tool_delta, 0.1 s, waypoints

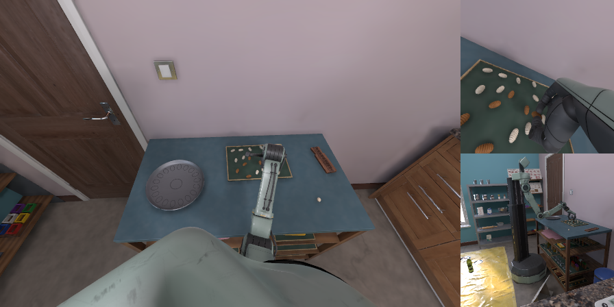R 177 727 551, -3 100 2, 31 -1 95, 1, tips 22 42 129, 24 68 131, 8 54 78, -14 51 69. Base. Camera 1602, 0 76 65, 100 0 0

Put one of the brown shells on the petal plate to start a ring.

R554448503499504510499t500503499i500497498m500500500r500500501 B500500500
